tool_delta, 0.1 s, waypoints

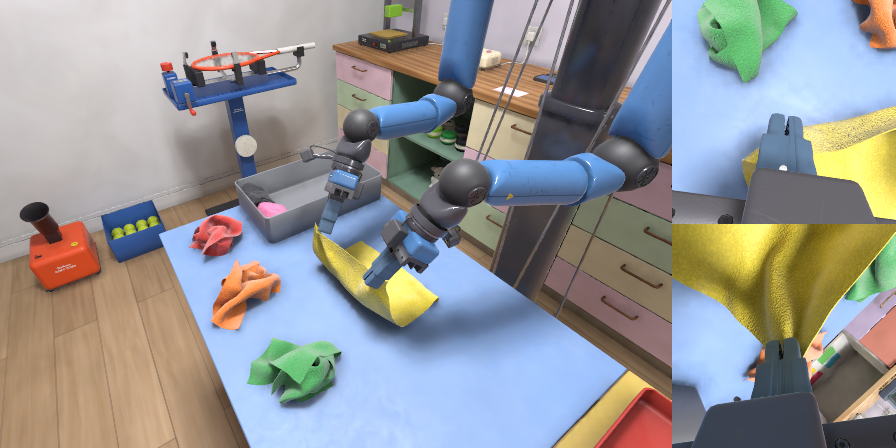R -37 490 618, -36 79 -50, 16 -48 -86, 2. L 52 478 452, -61 79 -13, -21 0 98, 2. Base. Camera 607, -2 62 79, 100 3 0

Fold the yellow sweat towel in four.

R498500506500500500498 L502498506500500500498 B500500500
